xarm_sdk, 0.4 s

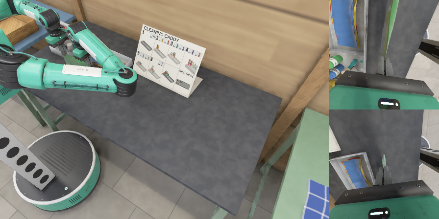R 413 -214 205, -1 0 -100, -100 0 1, 2. L 414 -14 203, -1 -1 -100, -100 1 1, 2. Base. Camera -151 -1042 1008, 52 32 -79, 53 -85 0
right.set_servo_cartesian([413.2, -214.1, 204.6, 179.7, -0.2, -90.0])
right.set_gripper_position(18)
left.set_servo_cartesian([414.2, -14.4, 203.2, 179.6, -0.3, -90.6])
left.set_gripper_position(17)
base.move(0.0, 0.0, 0.0)

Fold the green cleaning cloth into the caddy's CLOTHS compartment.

right.set_servo_cartesian([413.1, -216.8, 204.0, 179.7, 0.0, -89.9])
right.set_gripper_position(0)
left.set_servo_cartesian([414.1, -17.0, 203.2, 179.5, -0.1, -90.6])
left.set_gripper_position(0)
base.move(-0.1, 0.0, 0.0)
